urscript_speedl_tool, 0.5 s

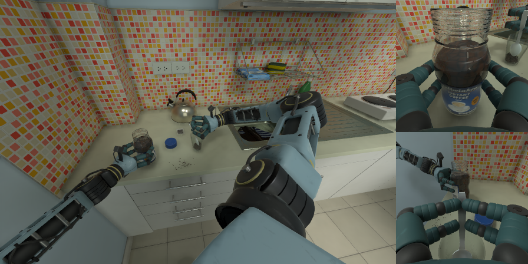R -38 369 489, -94 13 -31, -32 -3 95, 0, tips 19 -8 108, 19 8 107, -19 11 109, -19 -11 108. L -239 416 408, 32 17 93, 94 6 -34, 71, tips 19 42 131, 19 -44 131, -19 -40 131, -19 39 131. Camera 511, 0 62 79, 100 0 0

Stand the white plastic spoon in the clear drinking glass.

speedl(in_tool([-0.020, 0.001, 0.003, 0.00, 0.02, 0.01]), a=5) # right
rq_move(255) # right
set_thumb([0.000, 0.000, 0.000]) # right
set_index([0.000, 0.000, 0.000]) # right
set_middle([0.000, 0.000, 0.000]) # right
set_ring([0.000, 0.000, 0.000]) # right
speedl(in_tool([-0.022, 0.002, 0.005, -0.02, 0.01, -0.02]), a=5) # left
rq_move(127) # left
set_thumb([0.000, 0.000, 0.000]) # left
set_index([0.000, 0.000, 0.000]) # left
set_middle([0.000, 0.000, 0.000]) # left
set_ring([0.000, 0.000, 0.000]) # left
